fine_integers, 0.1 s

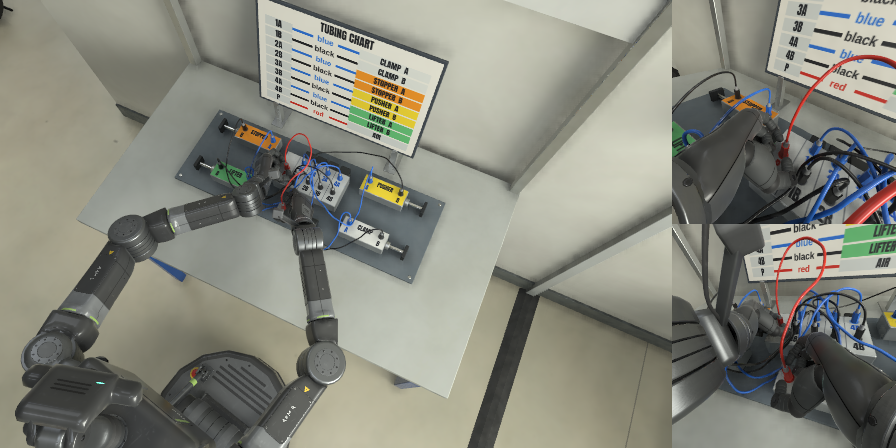R 656 131 878, -14 68 -72, 98 18 -2, 14, tips 17 27 106, 17 67 107, 6 44 74, -10 40 64, -22 38 60. L 772 193 881, 65 -31 -69, -50 -86 -8, 15, tips 17 -25 106, 17 -67 108, 6 -44 74, -10 -41 64, -22 -40 58. Base. Camera 319 -298 2094, 29 20 -93, 57 -82 0
65597,13056,87795,-15881,-18857,-6214,1381,1725,2665,10627,1740,6741,10747,625,4353,7393,-976,4014,6395,-2152,3830,5950,77223,19291,88128,26666,-7637,11624,1536,1654,-2483,10648,1748,-6686,10771,644,-4351,7391,-1003,-4144,6366,-2176,-3991,5812,0,0,0

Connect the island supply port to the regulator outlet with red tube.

65586,13075,87661,-15833,-18819,-6210,1263,1717,2670,10607,1723,6661,10756,625,4360,7416,-975,4007,6558,-2125,3938,6294,77236,19250,88037,26668,-7655,11611,1576,1515,-2447,10608,1745,-6645,10766,644,-4354,7404,-1003,-4048,6523,-2164,-3993,5876,1,3,1
